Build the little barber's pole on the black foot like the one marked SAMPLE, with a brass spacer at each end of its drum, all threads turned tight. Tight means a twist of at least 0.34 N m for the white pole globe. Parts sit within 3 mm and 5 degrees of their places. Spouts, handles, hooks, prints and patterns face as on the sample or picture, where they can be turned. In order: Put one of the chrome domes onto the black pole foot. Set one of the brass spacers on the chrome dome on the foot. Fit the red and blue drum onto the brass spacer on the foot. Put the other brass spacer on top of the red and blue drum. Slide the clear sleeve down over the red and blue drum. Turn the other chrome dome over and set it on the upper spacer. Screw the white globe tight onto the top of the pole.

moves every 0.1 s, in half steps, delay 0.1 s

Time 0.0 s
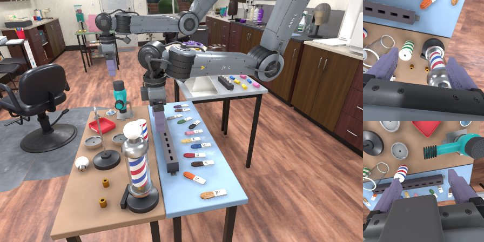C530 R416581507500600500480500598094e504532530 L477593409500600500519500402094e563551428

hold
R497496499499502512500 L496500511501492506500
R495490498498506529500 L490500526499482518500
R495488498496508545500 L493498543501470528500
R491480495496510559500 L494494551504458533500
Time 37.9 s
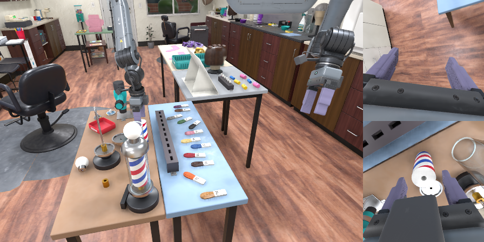C530 R448631477500600500494500400072e436492507 L596583400471588463515542589094e649557500

R500526500
R500514500
hold
R500500500
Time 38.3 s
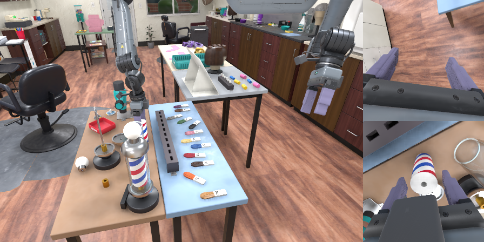C530 R448636477500600500494500400072e437497508 L596583400471588463515542589094e649557500

hold
R500500500500500500472
R500500500
hold
hold
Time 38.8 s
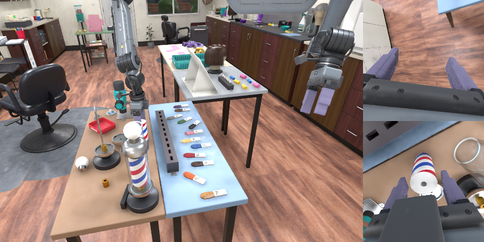C530 R448636477500600500494500400061e437497508 L596583400471588463515542589094e649557500

hold
hold
R500496500
R500472500500500500496
R497444499
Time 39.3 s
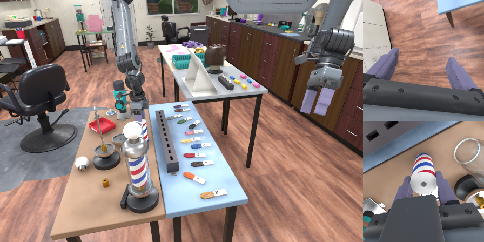C530 R448636477500600500494500400048e437497508 L596583400471588463515542589094e649557500

R490420493
R488404488
R485396485
R484396483
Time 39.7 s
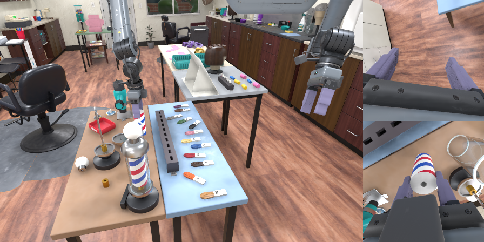C530 R446619476500600500494500400048e435481506 L596583400471588463515542589094e649557500

R483398481
R483400481
R481400482
R481398482
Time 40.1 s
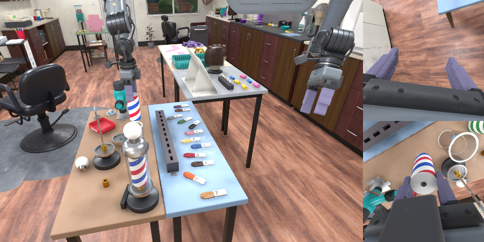C530 R443596472500600500494500400048e437458504 L596583400471588463515542589094e649557500

R481398482
R482398480500504500500
R479400479500516500500
R476406476499528498500
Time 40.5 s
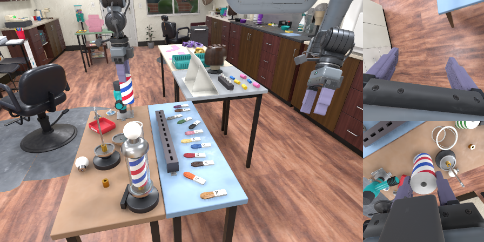C530 R439574468500600500493500400048e445438505 L596583400471588463515542589094e649557500

R473424473499546498500
R473448473500560500500e516482506
R476472476500566500500e503498501
R479486479500568500500
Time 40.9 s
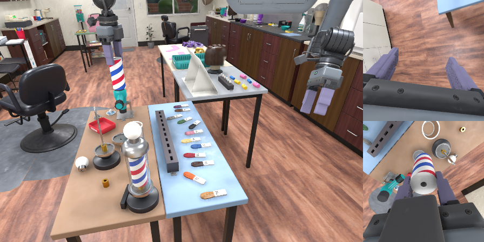C530 R433557462500600500461500408048e452429508 L596583401471588463515542589094e649557500

R483496481500568500500
R483500481500568500500
R483500481500568500500
R481500482500568500500
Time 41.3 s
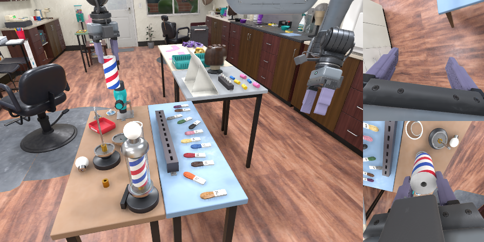C530 R429555457500600500416500445048e449434509 L596583400471588463515542589094e649557500

R481500482500566500500
R480500480500566500500
R482500480500568500500e485522496
R480500480500568500500e487522495
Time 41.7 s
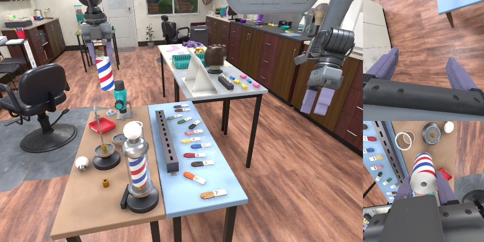C530 R425555454500600500401500487048e446438509 L596583400471588463515542589094e649557500

R481500482500568500500e487524495
R483500481500568500500
R483500481500568500500
R483502481500568500500
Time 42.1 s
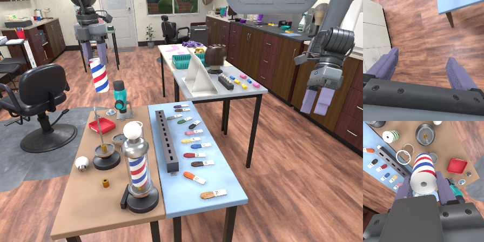C530 R421555449500600500407500538048e443444508 L596583400471588463515542589094e649557500

R481500482500566500500
R481498482500566500500
R481500482500568500500
R483504481500566500500
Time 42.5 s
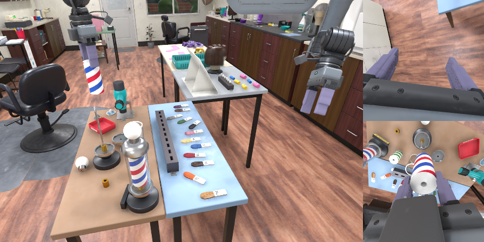C530 R416555445500600500443501582048e439452507 L596583400471588463515542589094e649557500

R486524482500558500500
R487544486500546500500
R493552494500526500500
R497546497
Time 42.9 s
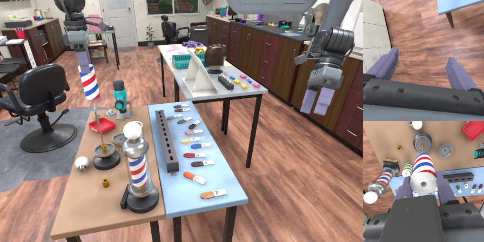C530 R414560442501600500478500597048e437460505 L596583400471588463515542589094e649557500

R500528500
hold
R500500500
hold
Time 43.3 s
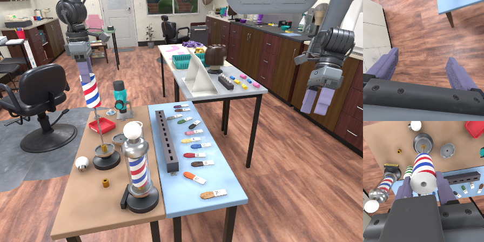C530 R413567442500600500481501598048e436465504 L596583400471588463515542589094e649557500

R500502500
R500508500
R500516500
R500522500
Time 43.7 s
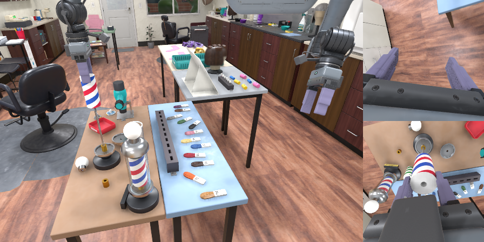C530 R413567441500600500481501598048e436466504 L596583400471588463515542589094e649557500

R500526500
R500536500
R500550500
R500566500
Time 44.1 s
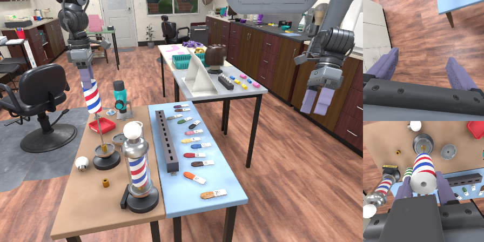C530 R413575442501600500481500598048e434473503 L596583400471588463515542589094e649557500

R500578500
R499584498
R499584498
R500584500
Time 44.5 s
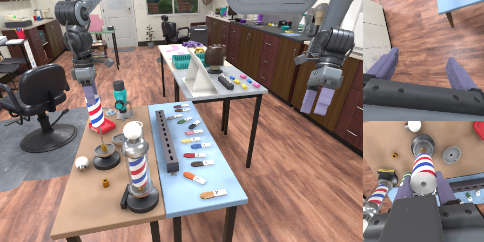C530 R413593442501600500481500598048e435490502 L596583400471588463515542589094e649557500

R500582500
R500568500
R500552500
R500536500
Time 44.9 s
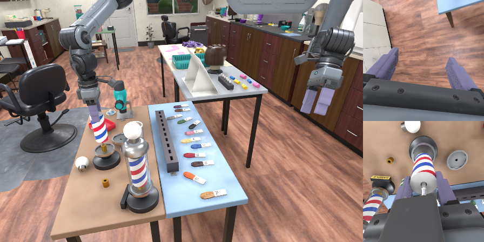C530 R413608442501600500481501598048e437501501 L596583400471588463515542589094e649557500

R500524500
R500512500
hold
hold
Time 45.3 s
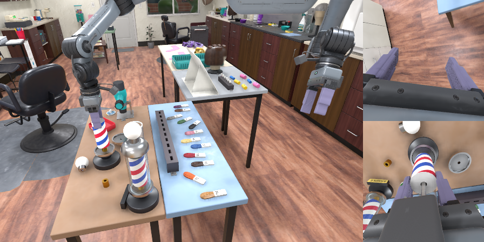C530 R413614442500600500481501598048e438506500 L596583400471588463515542589094e649557500

R500500500500500500514
hold
hold
hold
hold
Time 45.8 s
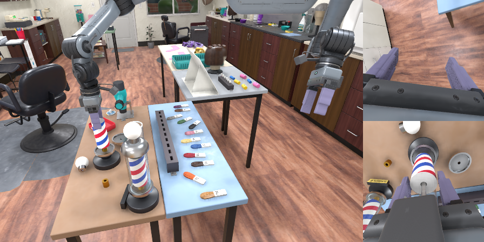C530 R413614441500600500481500598062e438506500 L596583400471588463515542589094e649557500

hold
R500494500
R500472500
R505450502
R531446510
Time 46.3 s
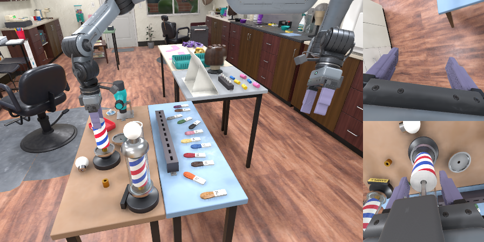C530 R414611441500600500481501598062e437504500 L596583400471588463515542589094e649557500

R564456515499496503500
R575472495496482506500
R562482461491468510500
R526490427489454516500
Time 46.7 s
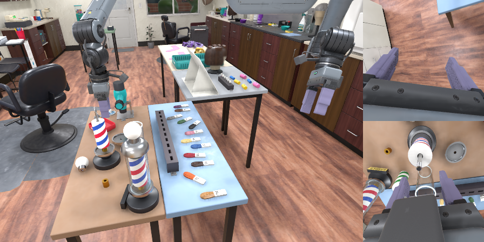C530 R424601443497600498475501597062e435489504 L596583401471588463515542589094e649557500

R492496403487446521500
R476500392486444522500
R474504393486444522500
R477522401487446521500
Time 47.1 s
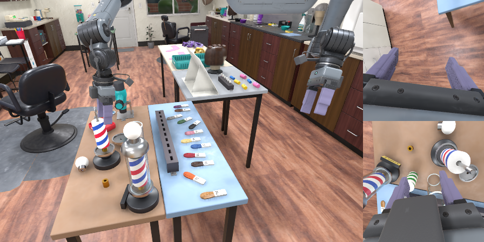C530 R426600423487598485440504580062e436501501 L596583400471588463515542589094e649557500

R481544414488454518500
R490572448492472512500
R495594478496488506500
R498606496
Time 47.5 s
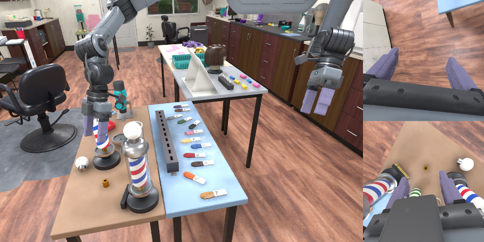C530 R422612405481594472417500556062e442518492 L596583400471588463515542589094e649557500

R499608503
R500606504
R499600503
R499580503
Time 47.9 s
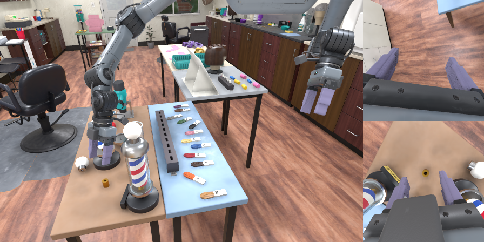C530 R422635405481594472416500555062e450531486 L596583400471588463515542589094e649557500

R499558503
R499530503
hold
hold
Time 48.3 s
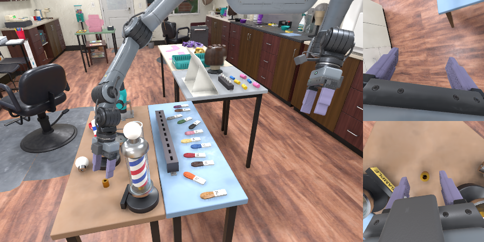C530 R422645405481594472416500555062e454535483 L596583400471588463515542589094e649557500

hold
hold
hold
R498518501500500500484
R500538500
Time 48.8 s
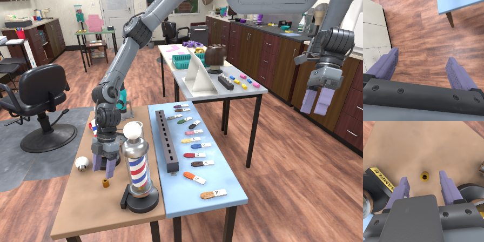C530 R422645405481594472417500555062e454535483 L596583400471588463515542589094e649557500

R504546498
R502542499
R498536501
R498528501
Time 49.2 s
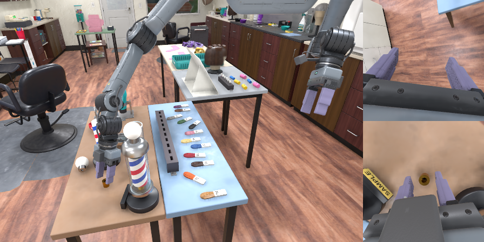C530 R422655405481594472417500555046e461540475 L596583400471588463515542589094e649557500

R500516500
hold
hold
hold
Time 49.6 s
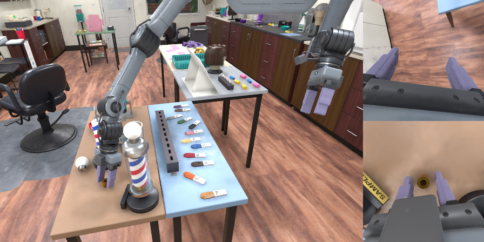C530 R422658405481594471417500555046e462541473 L596583400471588463515542589094e649557500

hold
R500500500500500500472
hold
hold
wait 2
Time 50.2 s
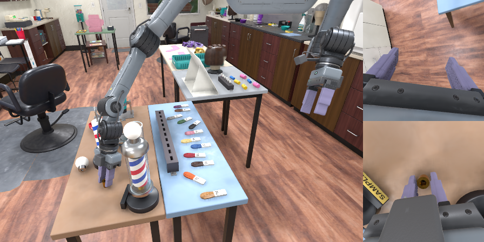C530 R422658405481594472417500555022e462541473 L596583400471588463515542589094e649557500

hold
R500484500
R500458500
R498430501500492500500e450460551
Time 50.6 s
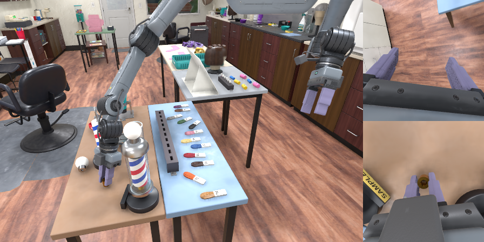C530 R422655405481594471417500555022e461540475 L596583400471588463515542589094e649557500

R502406499500474500500
R504394498499460498500
R504392498499452498500
R504392498502448499500
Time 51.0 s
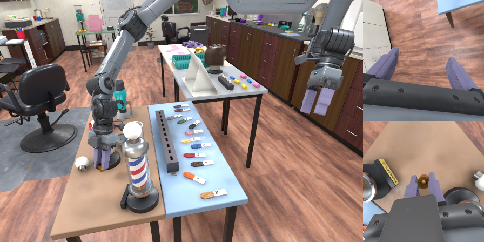C530 R423635405487594468407500536022e449529486 L596583400471588463515542589094e649557500

R505390498502446499500
R505392498499446498500
R504392500499446498500
R504392500500446500500
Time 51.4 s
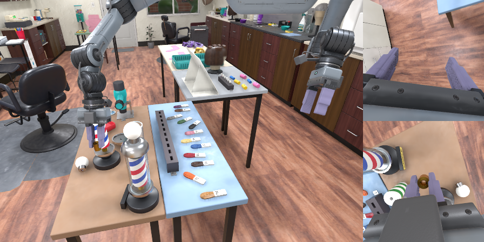C530 R424611405501594466400500497022e440513492 L596583400471588463515542589094e649557500

R504392498500446500500
R503392503501446497500
R501390508501446497500
R494412531500444500500
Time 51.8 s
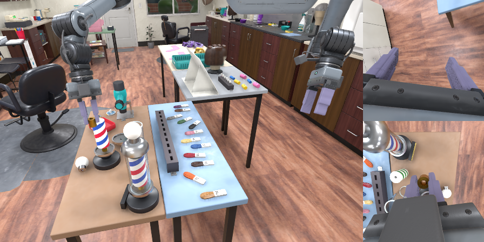C530 R424585406516594470412500453022e435498494 L596583400471588463515542589094e649557500

R482448567500442500500
R474480595501444497500 L501500502
R470498603499446498500
R471518601500448500500
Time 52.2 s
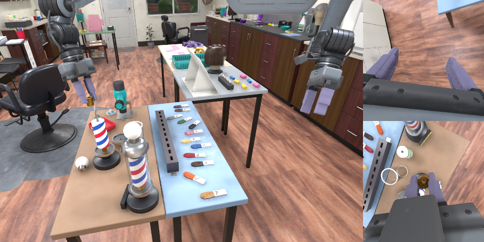C530 R420578421526594478435500424022e434490498 L596583401471588463515542589094e649557500

R471536596500448500500
R479546575500456500500
R486546548500472500500
R494534525501486502500
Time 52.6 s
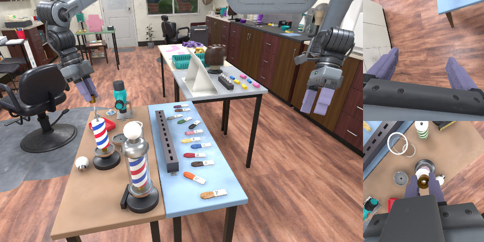C530 R414587440533594488466500406022e434489500 L596583401471588463515542589094e649557500

R498516510
hold
hold
R499508498
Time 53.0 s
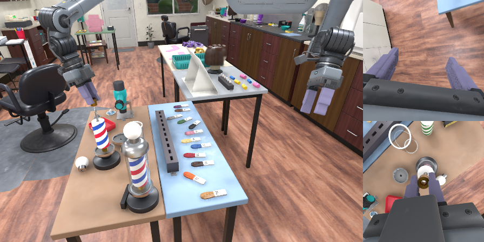C530 R414589442532594489468500405022e434490500 L596583401471588463515542589094e649557500

R499516498
R501520497
R499524498
R499534498
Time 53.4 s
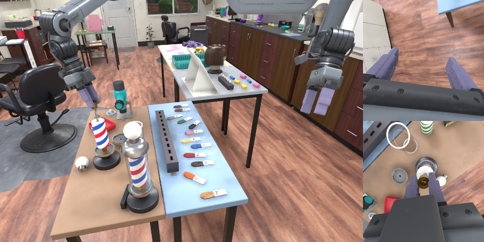C530 R414593441532594489468500405022e435492499 L596583401471588463515542589094e649557500

R500544500
R500546500
R500544500500500500500
R500534500
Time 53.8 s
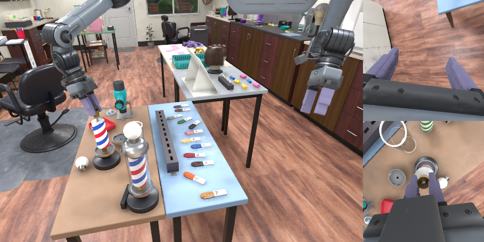C530 R414602441532594489468500405022e436499496 L596583401471588463515542589094e649557500

R500522500
R498510501
R500504500
hold
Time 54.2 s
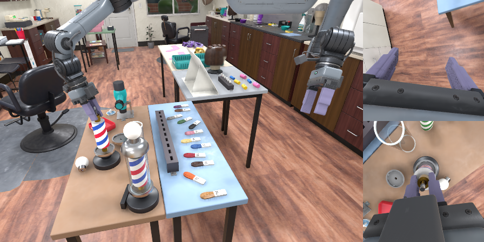C530 R414606441532594489468500405022e437503493 L596583401471588463515542589094e649557500

R500500500
R500500500500500500540
R500500500500500500540
R500500500500500500540
R500500500500500500540
R500500500500500500540
